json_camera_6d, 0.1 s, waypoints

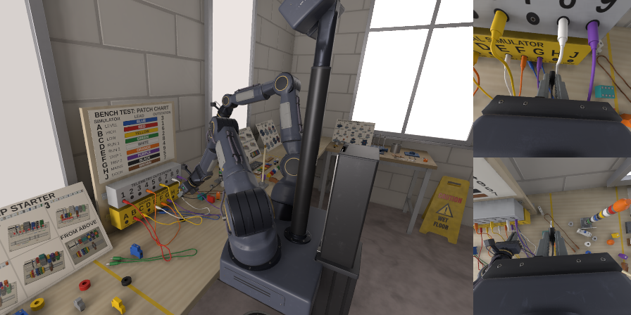R -133 -123 1277, -46 72 51, 51 -25 82, 11. L -288 191 1203, -61 57 55, 51 -26 82, 11. Base. Camera 679, 4 -95 -32
{"right": {"position": [-0.133, -0.123, 1.277], "rotation": [-0.722, -0.643, 0.253, 0.513, -0.254, 0.820], "gripper": 0.011}, "left": {"position": [-0.288, 0.191, 1.203], "rotation": [-0.609, -0.782, 0.131, 0.506, -0.257, 0.823], "gripper": 0.011}, "base": [0.000, 0.000, 0.000]}

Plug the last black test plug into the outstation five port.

{"right": {"position": [-0.133, -0.122, 1.276], "rotation": [-0.721, -0.642, 0.259, 0.519, -0.253, 0.816], "gripper": 0.000}, "left": {"position": [-0.296, 0.212, 1.225], "rotation": [-0.609, -0.783, 0.130, 0.508, -0.259, 0.821], "gripper": 0.000}, "base": [0.000, 0.000, 0.000]}
